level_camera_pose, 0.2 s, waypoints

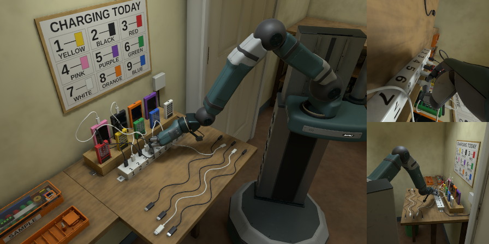R -125 687 825, -75 49 44, -53 -7 -84, 4, tips 18 32 108, 19 57 110, 7 45 63. Base. Camera 749, 0 59 81, 100 0 0
R469672456425549544447493416004t500500500i500500500m500500500 B500500500

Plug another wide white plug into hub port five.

R469672456425549544447493416000t500502498i501492496
